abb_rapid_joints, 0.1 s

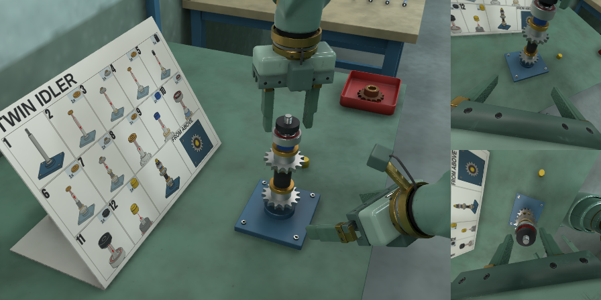R joints 127 12 -120 88 -84 83 113, 507 -45 202, 0 0 -100, -96 -29 0, 54. L joints 26 32 -43 138 51 -87 -137, 414 51 103, 53 -55 -65, -71 -70 0, 110. Torso joints 288. Base. Camera 529 591 610, 10 -80 -60, -99 -12 0
T_ROB_R: MoveAbsJ [126.6,11.8,-119.9,87.8,-84.0,82.7,112.9], vmax, fine, tool0;
T_ROB_R: g_MoveTo 54.1;
T_ROB_L: MoveAbsJ [25.9,32.3,-42.8,138.0,51.2,-86.9,-137.1], vmax, fine, tool0;
T_ROB_L: g_MoveTo 109.8;
Set_torso [288.0];
Set_base [0.0,0.0,0.0];

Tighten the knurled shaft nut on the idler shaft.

T_ROB_R: MoveAbsJ [126.0,12.0,-119.0,87.6,-85.2,83.8,83.4], vmax, fine, tool0;
T_ROB_L: g_MoveTo 110.0;
Set_base [0.0,0.2,0.0];
